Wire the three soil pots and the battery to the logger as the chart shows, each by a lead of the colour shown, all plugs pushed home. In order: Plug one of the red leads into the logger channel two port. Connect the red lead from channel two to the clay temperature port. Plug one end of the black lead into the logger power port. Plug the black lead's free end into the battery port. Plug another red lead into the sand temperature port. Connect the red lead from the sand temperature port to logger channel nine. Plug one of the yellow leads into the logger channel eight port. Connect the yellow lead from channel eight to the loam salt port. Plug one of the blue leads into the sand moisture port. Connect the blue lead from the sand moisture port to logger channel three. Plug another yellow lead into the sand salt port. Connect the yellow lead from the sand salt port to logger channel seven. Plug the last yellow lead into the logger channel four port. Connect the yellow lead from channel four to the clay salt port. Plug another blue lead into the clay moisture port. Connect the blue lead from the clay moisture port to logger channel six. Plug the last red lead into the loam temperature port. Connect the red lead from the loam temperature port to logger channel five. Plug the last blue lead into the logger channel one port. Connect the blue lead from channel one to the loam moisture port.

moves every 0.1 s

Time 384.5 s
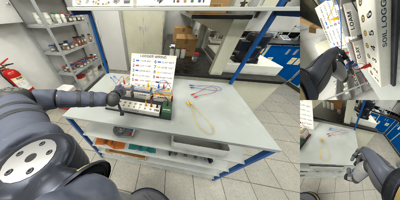C541 R623567290471594517550500587015t517526606i517568608m506544574r491540566l478539560e633573198 L440611392434548558433499426000t518461605i518441607m506455562r490457556l478458551e389556312 E531542

hold
hold
hold
L499505500504499502500
L499510499508499505500
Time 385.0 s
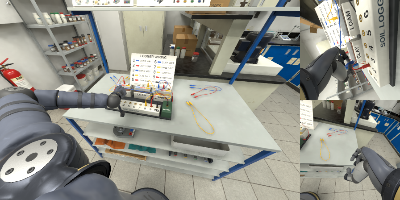C541 R623566290471594517550500587015t517526606i517568608m506544574r491540566l478539560e633573198 L439612392433546559434500425000t518461605i518441607m506455562r490457556l478458551e389557313 E531542

L500514499510499507500
L501515499511499508500
L500513499510499507500
L500511499508500505500
hold
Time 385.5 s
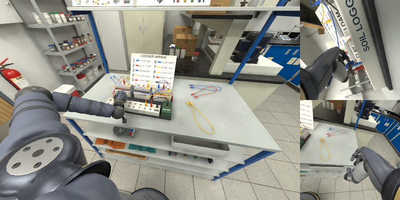C541 R623567290471594517550500587015t517526606i517568608m506544574r491540566l478539560e633573198 L439618392428525565434505425000t518461605i518441607m506455562r490457556l478458551e395561319 E531542

L500501500501500501500
hold
hold
hold
L501504499
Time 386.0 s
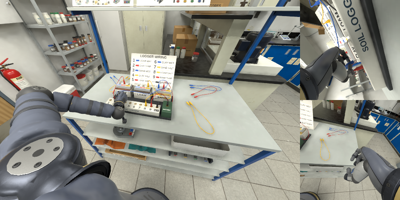C541 R623567290471594517550500587015t517526606i517568608m506544574r491540566l478539560e633573198 L439619392428524565434505425000t519461605i518441607m506455562r490457556l478458551e396561320 E531542

L501507499
L501506500
L500505500
L500504499
L500503499
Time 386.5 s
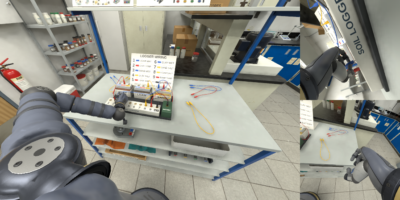C541 R623567290470594517550500587015t517526606i517568608m506544574r491540566l478539560e633573199 L440621392428524565434505425000t519461605i518441607m506455562r490457556l478458551e397562321 E531542

L499505499
L500506499
L501506498e505500504
L502507497
L502507497
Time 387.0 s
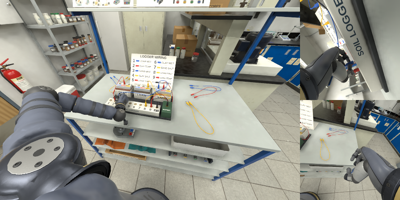C541 R623567290470594518550500587015t517526606i517568608m506544574r491540566l478539560e633573198 L440622391428524565434506425000t517461605i518441608m506455562r490457556l478458551e398562322 E531542

L501508497t503486492i504516488
hold
L499507499
hold
hold
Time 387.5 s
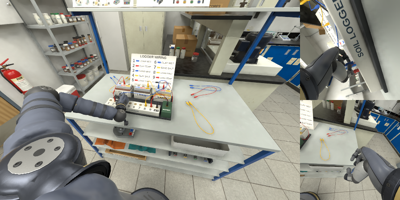C541 R623567290470594518550500587015t517526606i517568608m506544574r491540566l478539560e633573199 L441622391428524565434506425000t517461605i518440608m506455562r490457556l478458551e398563323 E531542

L497506501
L495507502
L493507504
L492507505
L493507504
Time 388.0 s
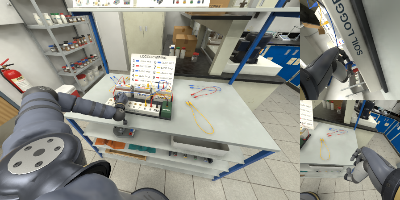C541 R623567290470594518550500587015t517526606i517568608m506544574r491540566l478539560e633573199 L439623393428524565434506425000t517461605i518441607m506455562r490457556l478458551e397562323 E531542

L496506502
L497502501
L498497500
L498490501497500499500
L499483501494500497500
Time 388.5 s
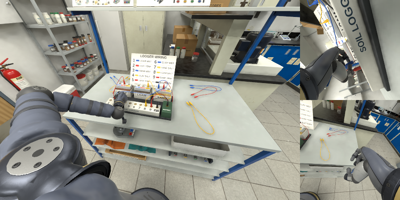C541 R623567290471594517550500587015t517526606i517568608m506544574r491540566l478539560e633573198 L439620392429528564434504425000t518461605i518441607m506455562r490457556l478458551e396561319 E531542

L501481499491501495500
L501482499490501493500
L500486500491500494500
L500490500492500495500
L500493500495500496500
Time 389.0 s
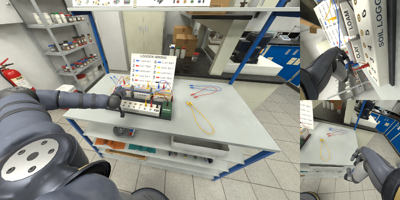C541 R623567290470594517550500587015t517526606i517568608m506544574r491540566l478539560e633573198 L439613392433545559434499425000t518461605i518441607m506455562r490457556l478458551e390557313 E531542

L501495500497500497500
hold
hold
hold
L500505499504500503500
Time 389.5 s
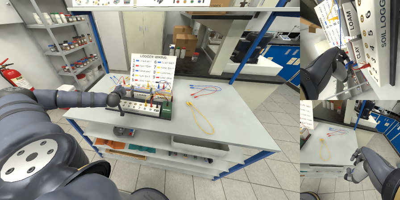C541 R623567290471594517550500587015t517526606i517568608m506544574r491540566l478539560e633573198 L439612392433547558434499425000t518461605i518441607m506455562r490457556l478458551e389557312 E531542

L501510499507500506500
L503513500509500507500
L503514500511500508500
L503513499510500507500
L503510499508500505500
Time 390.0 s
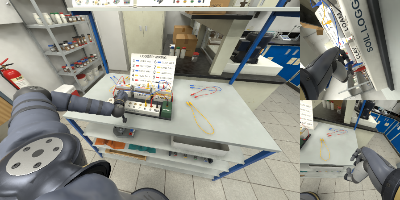C541 R623567290471594517550500587015t517526606i517568608m506544574r491540566l478539560e633573198 L441618392429527565433503425000t518461605i518441607m506455562r490457556l478458551e395560319 E531542

hold
L500501499501500501500
hold
hold
hold
L501503501501499500500
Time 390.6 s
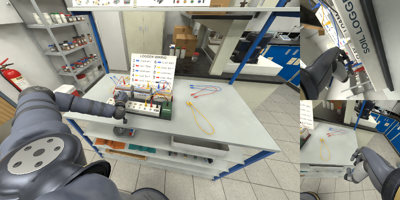C541 R623567290471594517550500587015t517526606i517568608m506544574r491540566l478539560e633573198 L441619392428524565433504426000t518461605i518441607m506455562r490457556l478458551e396561320 E531542

L501506501501499499500
L500506500
L500504499
L500503499
L500503500
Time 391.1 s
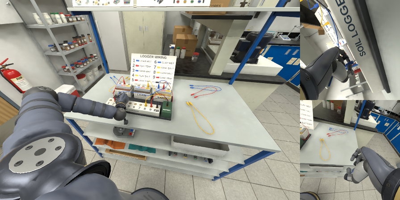C541 R623567290471594517550500587015t517526606i517568608m506544574r491540566l478539560e633573198 L441622392428524565434505425000t518461605i518441607m506455562r490457556l478458551e398563322 E531542

L500503500e504498504
L500503500e503498503
L502503499
L503504498
L502505498
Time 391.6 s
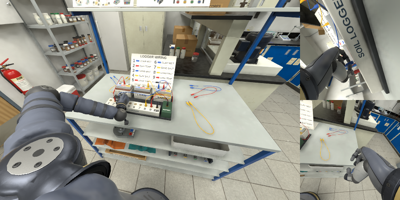C541 R623567290471594517550500587015t517526606i517568608m506544574r491540566l478539560e633573198 L442622392428524565434505425000t517461605i518441607m506455562r490457556l478458551e399562323 E531542

L502505498t505485492i504516490
L501505498
hold
hold
hold
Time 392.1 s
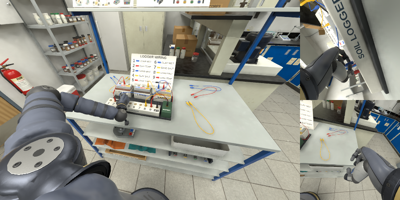C541 R623567290470594518550500587015t517526606i517568608m506544574r491540566l478539560e633573198 L442623391428524565434506425000t518461606i518441607m506455562r490457556l478458551e399563324 E531542

hold
L498505501
L497505502
L495505504
L494506505
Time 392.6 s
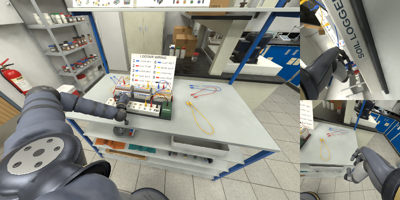C541 R623567290470594518550500587015t517526606i517568608m506544574r491540566l478539560e633573199 L441623392428524565434506425000t518461606i518441607m506455562r490457556l478458551e399563323 E531542

L495506504
L497505502
L498501502
L498496502
L498489501497500498500
